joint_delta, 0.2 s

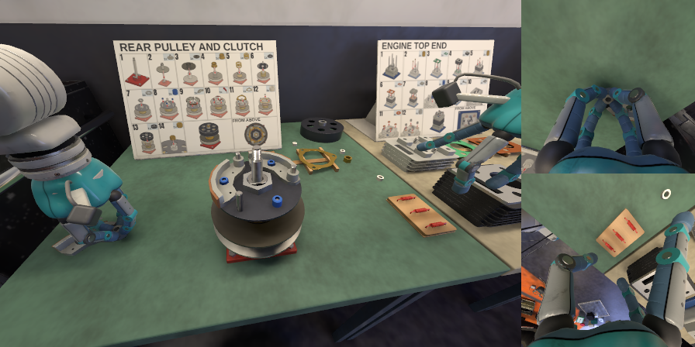R joints 86 90 -108 136 -97 61 -29, 294 -350 109, -4 1 -100, 1 -100 -1, 43, tips 0 -29 123, 94 0 110, 0 28 123, -96 0 108. L joints 94 46 -121 114 -98 45 -101, 370 196 21, -1 0 -100, -99 14 1, 9, tips 0 11 123, 11 0 123, 0 -11 123, -12 0 122. Torso joints 466. Base. Head -9 38. Camera 162 -14 271, 78 -13 -62, -16 -99 0

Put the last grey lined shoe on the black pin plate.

R499500499500498499500501t500500500i502500498m500500500r500500500 L518504494510513498501491t500482489i476500483m500526481r523500484 T501 B500500500
